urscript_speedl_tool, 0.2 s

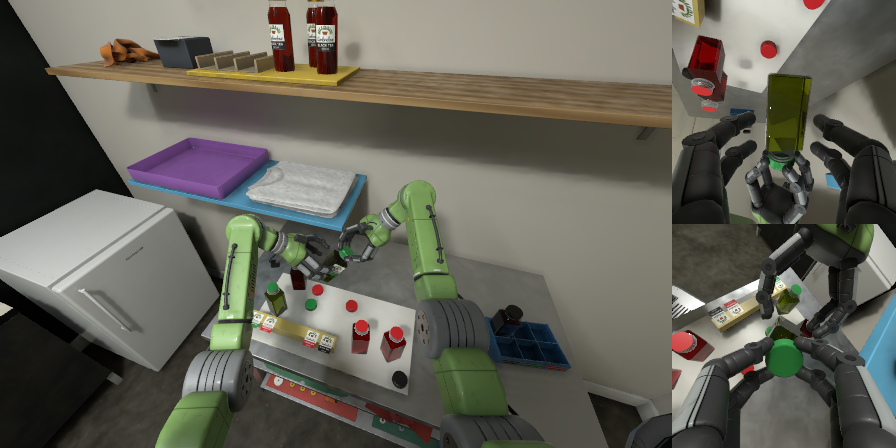R 37 540 506, -65 76 -2, -46 -37 81, 20, tips 18 -18 146, 18 19 146, -18 19 145, -18 -19 145. L -35 566 497, 73 66 20, -20 -8 98, 64, tips 18 40 147, 18 -40 147, -18 -40 147, -18 40 146. Base. Camera 829, 0 65 76, 100 0 0

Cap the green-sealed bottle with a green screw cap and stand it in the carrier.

speedl(in_tool([-0.022, -0.029, -0.031, 0.01, -0.06, 0.32]), a=5) # right
rq_move(244) # right
set_thumb([0.000, 0.000, 0.000]) # right
set_index([0.000, 0.000, 0.000]) # right
set_middle([0.000, 0.000, 0.000]) # right
set_ring([0.000, 0.000, 0.000]) # right
speedl(in_tool([0.075, -0.033, -0.137, -0.08, -0.33, -1.25]), a=5) # left
rq_move(127) # left
set_thumb([0.000, 0.000, 0.000]) # left
set_index([0.000, 0.000, 0.000]) # left
set_middle([0.000, 0.000, 0.000]) # left
set_ring([0.000, 0.000, 0.000]) # left
set_base([0.000, 0.000, 0.00])
